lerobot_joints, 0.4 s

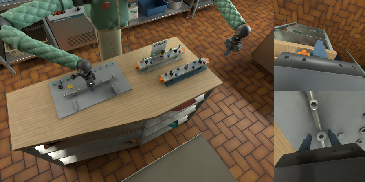R joints 97 59 -112 116 86 -74 -41, 677 -302 33, 0 0 -100, -99 -15 0, 54. L joints 107 74 -115 81 96 -81 -76, 752 751 113, 0 0 -100, 99 15 0, 0. Torso joints 629. Base. Camera 1357 -246 938, -50 22 -84, 33 94 5
{"right_j1.pos": 97.1, "right_j2.pos": 58.9, "right_j3.pos": -111.7, "right_j4.pos": 116.4, "right_j5.pos": 86.1, "right_j6.pos": -74.3, "right_j7.pos": -41.4, "right_grip.pos": 49, "left_j1.pos": 106.6, "left_j2.pos": 74.3, "left_j3.pos": -114.8, "left_j4.pos": 80.5, "left_j5.pos": 95.7, "left_j6.pos": -81.4, "left_j7.pos": -76.3, "left_grip.pos": 0, "t1.pos": 629.1, "forward.pos": 0.0, "left.pos": 0.0, "turn_left.pos": 0.0}

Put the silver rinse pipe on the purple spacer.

{"right_j1.pos": 97.0, "right_j2.pos": 58.7, "right_j3.pos": -111.7, "right_j4.pos": 116.3, "right_j5.pos": 86.1, "right_j6.pos": -74.4, "right_j7.pos": -41.4, "right_grip.pos": 6, "left_j1.pos": 106.5, "left_j2.pos": 74.3, "left_j3.pos": -114.8, "left_j4.pos": 80.5, "left_j5.pos": 95.7, "left_j6.pos": -81.4, "left_j7.pos": -76.3, "left_grip.pos": 0, "t1.pos": 629.1, "forward.pos": 0.0, "left.pos": 0.0, "turn_left.pos": 0.0}
